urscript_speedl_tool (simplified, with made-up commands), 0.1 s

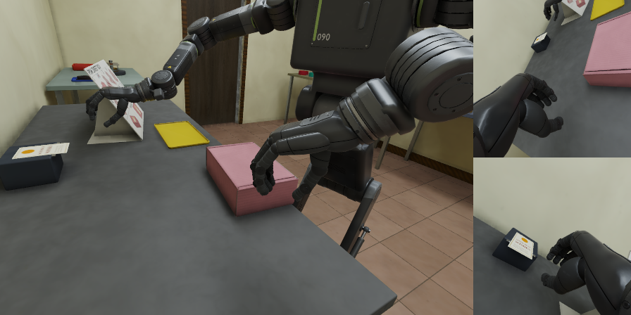R -402 227 698, -54 81 -23, -74 -58 -32, 26, tips 15 26 124, 21 67 125, 4 68 125, -13 68 122, -27 70 109. L 85 196 313, -12 99 6, 90 14 -42, 30, tips 15 -24 124, 21 -70 125, 4 -69 125, -12 -70 122, -27 -72 109. Base. Camera 1143, 2 43 90, 100 -5 0

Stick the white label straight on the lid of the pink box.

right: speedl(in_tool([0.000, 0.000, 0.000, 0.00, 0.00, 0.00]), a=5)
right: rq_move(186)
right: set_thumb([0.000, 0.000, 0.000])
right: set_index([0.000, 0.000, 0.000])
right: set_middle([0.000, 0.000, 0.000])
right: set_ring([0.000, 0.000, 0.000])
right: set_little([0.000, 0.000, 0.000])
left: speedl(in_tool([0.000, 0.000, 0.000, 0.00, 0.00, 0.00]), a=5)
left: rq_move(177)
left: set_thumb([0.000, 0.000, 0.000])
left: set_index([0.000, 0.000, 0.000])
left: set_middle([0.000, 0.000, 0.000])
left: set_ring([0.000, 0.000, 0.000])
left: set_little([0.000, 0.000, 0.000])
set_base([0.122, -0.035, 0.24])
